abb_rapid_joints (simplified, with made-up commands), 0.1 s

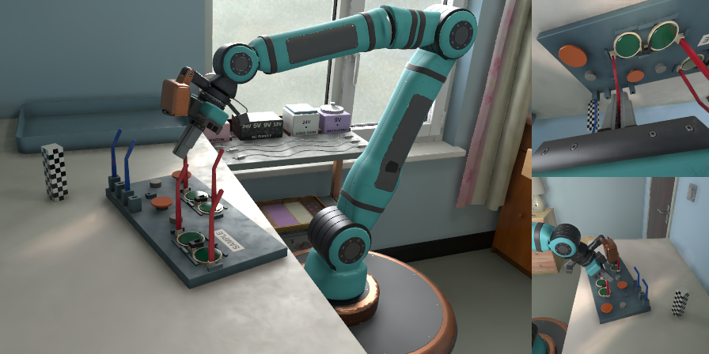R joints -10 -28 129 11 44 -18, 486 102 122, 55 22 -80, -38 93 0, 4. Camera 545 1182 539, -21 -89 -40, -98 21 4
MoveAbsJ [-9.8,-27.9,129.1,10.6,43.6,-17.8], v10, fine, tool0;
g_MoveTo 3.9;

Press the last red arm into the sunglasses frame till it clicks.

MoveAbsJ [-9.9,-28.1,129.3,10.4,43.6,-17.6], v30, fine, tool0;
g_MoveTo 0.0;
